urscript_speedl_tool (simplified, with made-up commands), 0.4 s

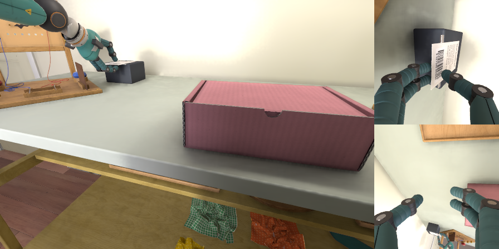R 394 -29 351, -27 87 42, -39 30 -87, 44, tips 0 -31 146, 12 30 146, -12 30 147. L -271 75 683, 24 55 80, 17 -84 52, 15, tips 0 16 145, 12 -16 147, -12 -16 147. Base. Head 17 25. Camera 936, 0 43 90, 100 0 0

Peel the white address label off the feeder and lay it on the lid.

right: speedl(in_tool([0.000, 0.000, 0.000, 0.00, 0.00, 0.00]), a=5)
right: rq_move(166)
right: set_thumb([0.000, 0.000, 0.000])
right: set_index([0.000, 0.000, 0.000])
right: set_middle([0.000, 0.000, 0.000])
left: speedl(in_tool([0.000, 0.000, 0.002, 0.00, 0.00, 0.00]), a=5)
left: rq_move(241)
left: set_thumb([0.000, -0.012, 0.000])
left: set_index([0.000, 0.012, 0.000])
left: set_middle([0.000, 0.013, 0.000])
set_base([0.000, 0.000, 0.000])
set_head([0.00, 0.00])
